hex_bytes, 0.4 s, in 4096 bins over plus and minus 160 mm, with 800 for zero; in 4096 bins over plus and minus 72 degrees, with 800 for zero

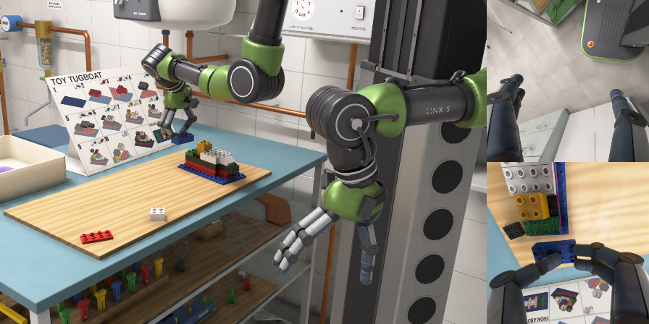R -172 421 1435, 0 100 0, -65 0 -76, 14, tips 0 -16 130, 12 15 131, -12 15 131. L 142 389 663, -27 96 -8, 92 28 27, 126, tips 0 75 145, 12 -74 147, -12 -74 147. Base. Camera 529, 2 32 95, 100 -5 0

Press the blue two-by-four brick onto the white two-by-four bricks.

BF77297AA8087FF82DFFF8008137F38007F38008007EC7F97FB8047FF800800800000800800800800800800800800800800800800
